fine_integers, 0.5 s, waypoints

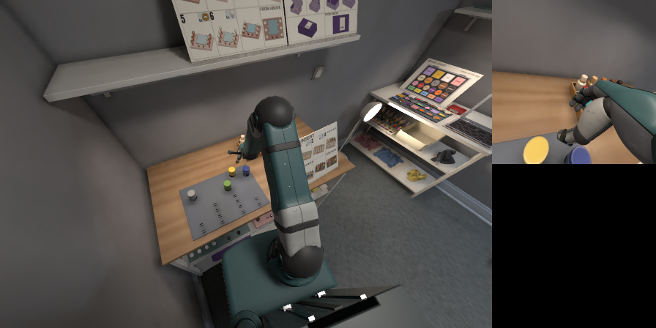R 640 21 122, 17 31 -94, 90 -43 2, 51, tips 15 14 125, 23 80 126, 6 80 126. Base. Head -16 51. Camera 13 152 859, 60 -17 -78, -27 -96 0
63997,2134,12187,-24749,-15632,-4673,5130,1533,1364,12450,2344,8011,12577,610,7977,12567,0,0,0,-2775,8971

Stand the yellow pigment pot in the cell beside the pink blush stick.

60123,7124,10806,-23849,-16795,-4085,5135,1537,1374,12452,2332,8044,12579,607,7968,12569,-2,0,4,-2772,8971
